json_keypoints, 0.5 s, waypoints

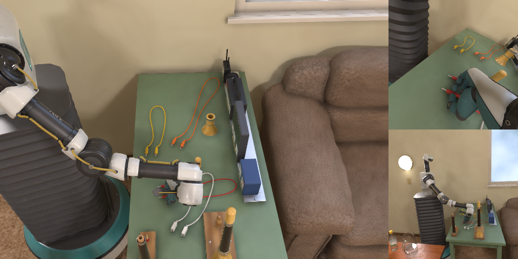R 397 -390 757, -29 6 -95, 20 98 0, 0, tips 18 35 106, 19 54 108, 6 44 64, -10 41 57, -22 41 52. Base. Camera 247 -1044 1922, 23 61 -76, 94 -35 1
{"arm": {"points": [432.6, -397.5, 872.0, 395.4, -400.2, 757.5, 399.4, -380.6, 757.5], "thumb": [17.8, 34.6, 106.1], "index": [19.1, 54.3, 107.9], "middle": [6.3, 44.2, 64.0], "ring": [-9.7, 41.1, 57.5], "little": [-21.6, 40.8, 52.3]}, "base": [0.0, 0.0, 0.000]}

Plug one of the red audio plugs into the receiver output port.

{"arm": {"points": [430.6, -396.5, 897.7, 392.5, -399.1, 783.5, 396.3, -379.4, 783.5], "thumb": [18.2, 38.8, 104.2], "index": [19.8, 50.0, 105.4], "middle": [6.3, 45.2, 62.3], "ring": [-10.6, 42.8, 55.8], "little": [-21.6, 41.6, 51.4]}, "base": [0.0, -0.1, 0.000]}
